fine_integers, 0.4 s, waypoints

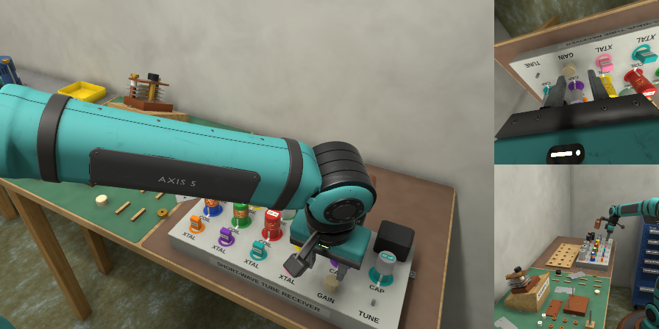R 546 -312 96, 20 6 -98, -29 96 0, 42. Camera 187 -498 598, 55 58 -59, 72 -69 -1
54638,-31190,9648,-4337,29038,418,4234

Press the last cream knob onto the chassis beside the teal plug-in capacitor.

49748,-15503,10665,-4406,29569,368,4234
